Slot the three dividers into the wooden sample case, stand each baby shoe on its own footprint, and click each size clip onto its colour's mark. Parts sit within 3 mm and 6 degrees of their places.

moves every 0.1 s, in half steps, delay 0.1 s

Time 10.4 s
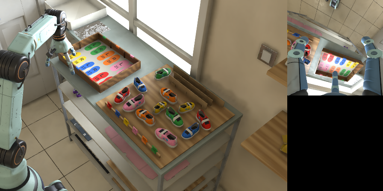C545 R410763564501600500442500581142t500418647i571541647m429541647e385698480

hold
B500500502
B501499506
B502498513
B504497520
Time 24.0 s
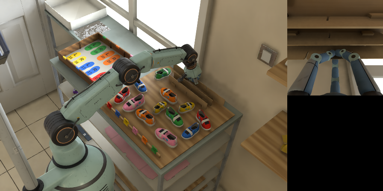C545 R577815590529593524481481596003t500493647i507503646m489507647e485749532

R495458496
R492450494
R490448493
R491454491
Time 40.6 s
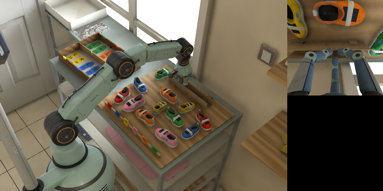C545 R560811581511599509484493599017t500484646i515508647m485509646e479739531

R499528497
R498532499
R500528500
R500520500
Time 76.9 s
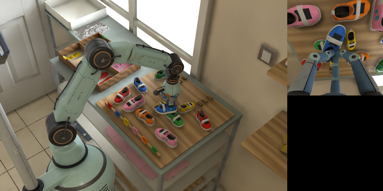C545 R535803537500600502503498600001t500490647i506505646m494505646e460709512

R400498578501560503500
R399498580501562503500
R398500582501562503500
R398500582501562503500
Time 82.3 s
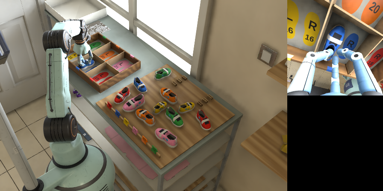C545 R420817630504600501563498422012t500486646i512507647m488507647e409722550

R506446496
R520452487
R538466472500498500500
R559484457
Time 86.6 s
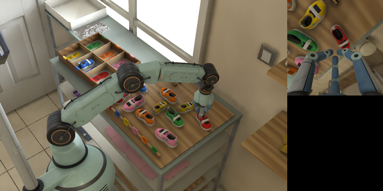C545 R575806522500600501575501434011t500486646i512507647m488507647e490734505

R505546527
R501546516
R500540504
R500528500
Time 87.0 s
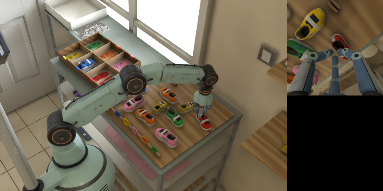C545 R576815528499600499574500433012t500486646i513507647m488507647e492740509

R500518500
R500510500
hold
hold
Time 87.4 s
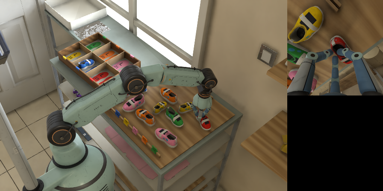C545 R576819528499600499574500433012t500486646i513507647m488507647e493741509

Rt500499500
Rt500505500i495498500m504497500
hold
Ri495497500m505497500
Rt500505500i499500499m505497499
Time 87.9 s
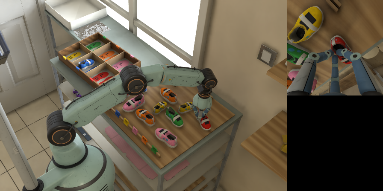C545 R576819528499600500574500433006t500489647i510506648m490505647e493741509

Rt500506500m506497499
hold
Rt500503498i493495497m505497497
Rt500506495i487493494m510495493
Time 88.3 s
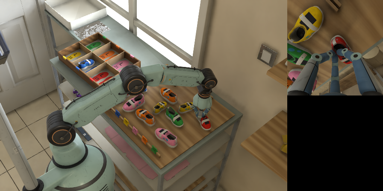C545 R576819528499600500574500433003t500493648i512507647m493504648e493741509

R500500500t500509493i484490491m513492490
R500488500t500506496i488494494m509495494
R500474500m509496495
R500454500
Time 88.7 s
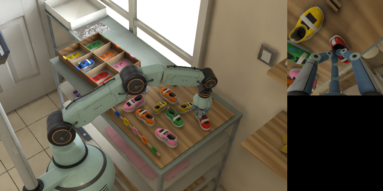C545 R576817528499600500574500433001t500492646i510505647m493502646e493741509

R500442500
R500448500
R500464500
R500482500
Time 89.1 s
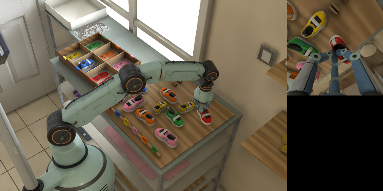C545 R576807528500600500574500433001t500492646i510505647m493502646e492738508

hold
hold
R501500498
R497498501500498500500
R485486508501494498500
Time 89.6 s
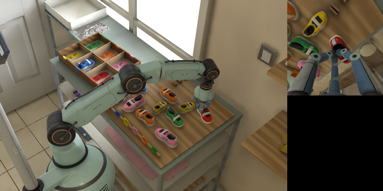C545 R576805528499600500574500433001t500492646i510505647m493502646e492738508

R469476518501488498500
R447480532501478498500
R425494544503468499500
R407498555503462499500t500507497m510495494
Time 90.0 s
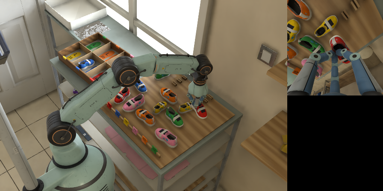C545 R567802533501600500582500443001t500492646i510505647m493503646e485730510

R395498560503456499500t500508496i487494493m511495493
R390498562501454498500t500509495i486493492m513494492
R390498562501454498500
R392498561503454499500
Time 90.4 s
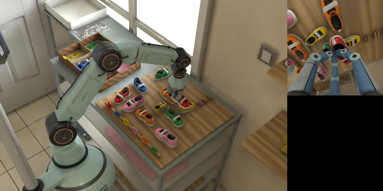C545 R547802545502600502595499469001t500492646i510505647m493502646e467715516

R391500560502454501500
R390500562502456501500
R392498563503456499500
R392498563503454499500
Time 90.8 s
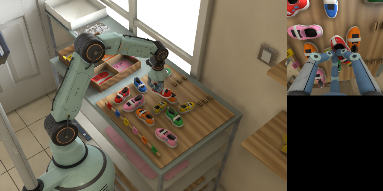C545 R520802561502600504600497508001t500493646i510505647m493502646e450707519

R392500563502454501500
R391500565500454500500
R389498564500454500500
R390498562502454501500
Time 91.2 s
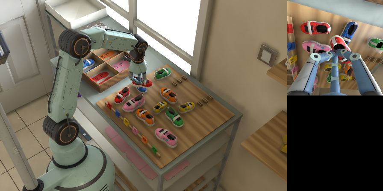C545 R496802575502600505591496542001t500493646i510505647m493502646e435703521

R392500561502454501500
R393500564502454501500
R392500566502454501500
R391500565500454500500
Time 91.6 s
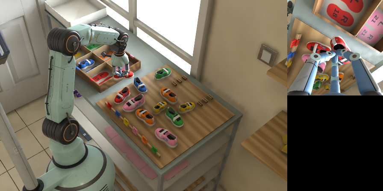C545 R472802589501600506571495571001t500493646i510505647m493502646e425702523

R392498561501454498500
R405498554502460501500
R422500546502468501500
R446508534502476501500
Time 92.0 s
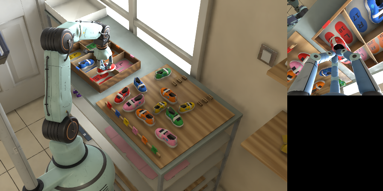C545 R450802602500600506545494589001t500493646i510505647m493502646e417703525

R464514523500484500500t500507496i487493493m511495494
R483510512499492502500t500506497i489494494m510496495
R493506505m509496495
R497502501502500501500
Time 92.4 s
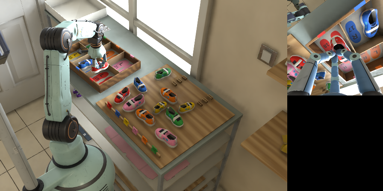C545 R443804606499600506535495594001t500492646i510505647m493503647e415704529

hold
hold
hold
hold
R498508499504498500500i489495495
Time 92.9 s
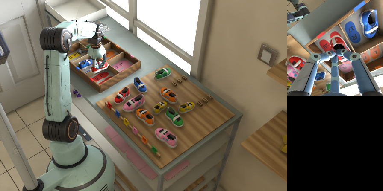C545 R443804606499600507535494593001t500492646i510505647m493503647e415704528

R499518497508496502500
R499536497506498501500
R498550499
R500552500
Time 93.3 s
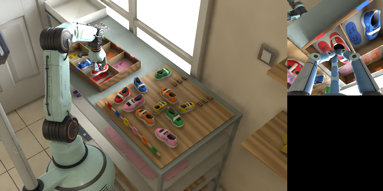C545 R442810606499599510534491594001t500492646i510505648m493502647e415704528

R500546500
R501532498
R500518500
R500508500
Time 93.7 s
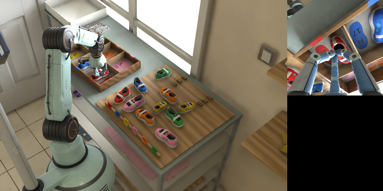C545 R442818606499599510534491594001t500492646i510505648m493502647e416707532

R500504500
hold
hold
Rt500505498i492496496m507497496
Rt500502499i497499499m502499499
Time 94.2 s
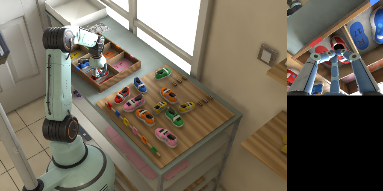C545 R442819606499599510534491594001t500492646i510505648m493502647e416707533

Rt500499500i501501500m499501500
Rt500497500i503502500m497502500
Rt500496500i504502500m496502500
Rt500496500
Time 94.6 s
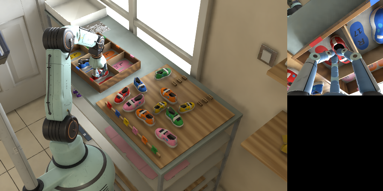C545 R442819606499599510534491594006t500490647i512507648m491503647e416707533

Ri502501500
Ri500500499m498502500
R500498500t500499500i499500499
R500488500i498499499
R500476500m500501500
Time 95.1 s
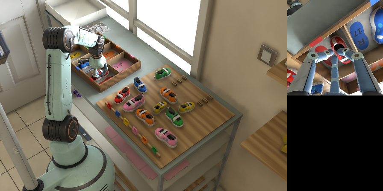C545 R442819606499599510534491594012t500487647i514507647m488506647e416707533

R500460500
R500446500500498500500
R511446492500494500500
R526454479499488497500
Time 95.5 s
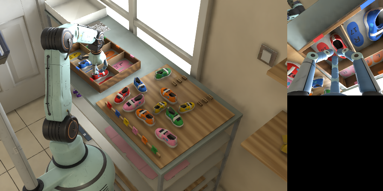C545 R443811606499599511533490594012t500486647i512507647m488507647e415705529

R549474464497478496500
R567492450496468498500
R583500438495462497500
R594500430494458495500
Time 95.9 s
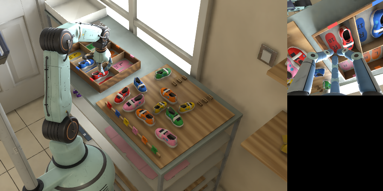C545 R452804598499600509518491598012t500486647i512507647m488507647e417702524

R597500425494456495500
R597500425494454495500
R598502426493454496500
R596502427493456496500
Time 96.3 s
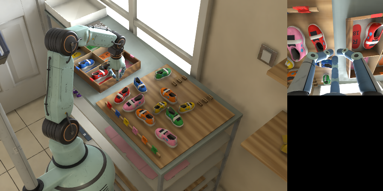C545 R473804582499600505484495599012t500486647i512507647m488507647e424701521

R584502436495460497500
R570500447495466497500
R551500463496476498500
R534500476496486498500
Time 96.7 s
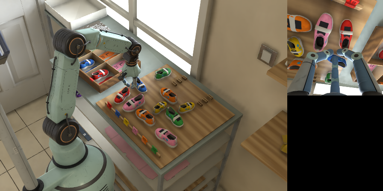C545 R491804568500600501456499590012t500486647i512507647m488507647e431701519

R518500486498492499500
R507502495
hold
R501500498499500497500
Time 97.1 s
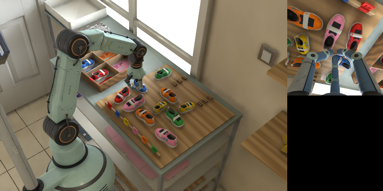C545 R496804564500600500449500586012t500486647i512507647m488507647e434702519

hold
R500500500500500500500
hold
hold
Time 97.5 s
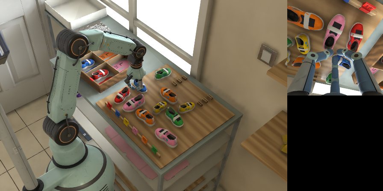C545 R496804564500600500449500586012t500486647i512507647m488507647e434701519

hold
R495508496
R493518492
R492534489500498500500
